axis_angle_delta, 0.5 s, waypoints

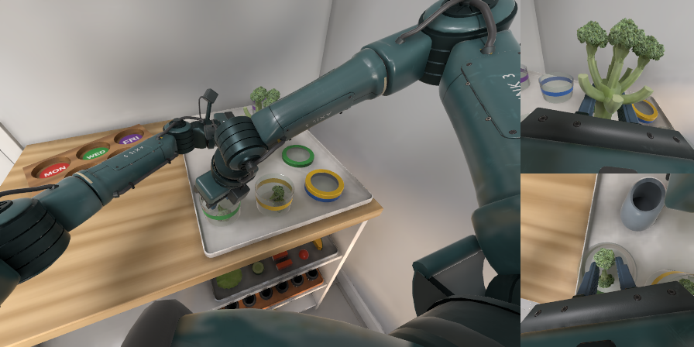R 436 -64 888, 37 17 -91, 40 -92 -1, 31. L 557 -223 964, 0 -99 -10, -100 0 0, 33. Base. Head -21 43. Camera 107 -30 1264, 68 -27 -69, -37 -93 0

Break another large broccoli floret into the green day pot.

right position: 0.0 0.0 0.1; rotation: 0.48 0.88 -0.01 0.5; gripper: 4.6
left position: 0.0 0.0 0.1; gripper: 2.0
base: 0.0 0.0 0.0
